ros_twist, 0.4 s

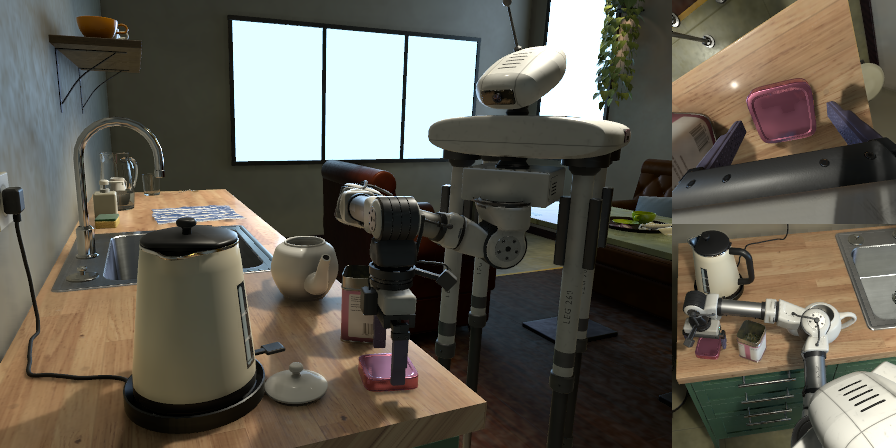R 766 -12 34, 0 0 -100, 74 67 0, 110. Camera 1408 317 400, -81 -55 -21, -56 83 2

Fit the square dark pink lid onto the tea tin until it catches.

twist: {linear: {x: 0.001, y: -0.001, z: -0.030}, angular: {x: 0.00, y: 0.00, z: 0.00}}
gripper: {position: 0.110}
